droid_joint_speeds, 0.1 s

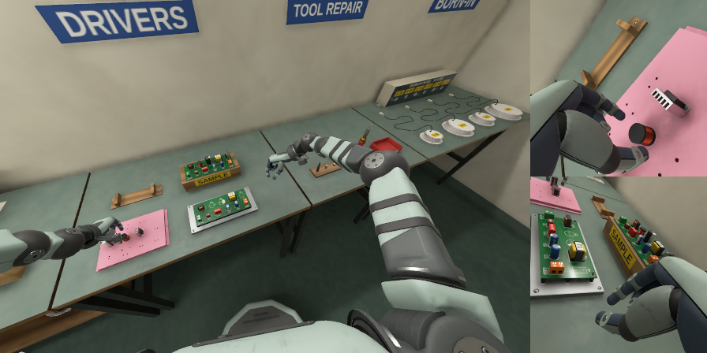R joints 98 22 39 51 -14 -58 -54, 598 -106 108, -32 30 -90, 48 87 12, 4, tips 13 27 104, 13 51 106, 6 37 62, -9 34 55. L joints 143 51 -16 110 3 17 -40, 454 455 51, 0 0 -100, -97 -25 0, 24, tips 13 -14 105, 13 -65 106, 6 -37 62, -8 -34 55. Torso joints 721. Base. Camera 132 -10 651, 65 -10 -75, -15 -99 0

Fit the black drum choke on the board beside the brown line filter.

[0.00, 0.00, 0.00, 0.01, 0.00, 0.00, 0.00, 0.95, 0.000, 0.000, 0.000, 0.000, 0.000, 0.000, 0.000, 0.000, 0.000, 0.000, 0.000, 0.000, -0.07, 0.02, 0.03, -0.02, -0.02, 0.03, -0.01, 0.72, 0.000, -0.023, 0.000, 0.000, 0.022, 0.000, 0.000, 0.000, 0.000, 0.000, 0.000, 0.000, 0.000, 0.000, 0.000, 0.00]
